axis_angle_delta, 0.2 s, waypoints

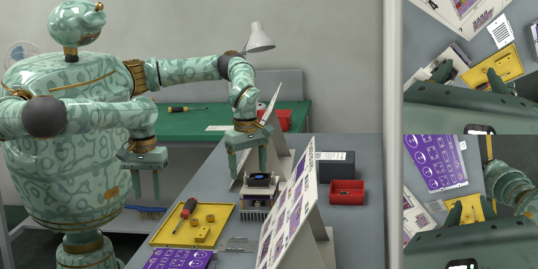R 361 -80 174, -1 -1 -100, -95 -32 1, 42. L 504 179 166, -2 1 -100, -49 -87 0, 80. Base. Camera 1336 -1172 754, -56 78 -29, 82 56 -8

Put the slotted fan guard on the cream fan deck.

right position: 0.0 0.0 0.0
left position: 1.4 -6.2 -0.1; rotation: 0.00 -0.02 1.00 25.0; gripper: 8.0
base: 0.0 0.0 0.0
